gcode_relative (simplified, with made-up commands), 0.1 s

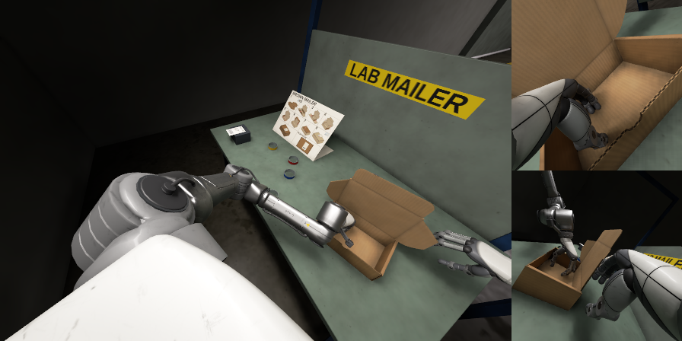R 644 -232 996, 11 52 -85, 18 83 53, 49, tips 13 18 134, 25 83 135, 6 84 136, -11 84 131. L 581 20 868, 0 0 -100, -95 31 0, 49, tips 13 -18 134, 25 -83 135, 6 -83 135, -12 -85 132. Base. Camera 112 54 1566, 51 48 -72, 69 -73 0

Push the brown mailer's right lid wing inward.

T1 G91 G1 X-7.4 Y10.2 Z-0.8 A0.0 B-0.1 C3.0 S49.5
T2 G91 G1 X0.0 Y0.0 Z0.0 A0.0 B0.0 C0.0 S49.7
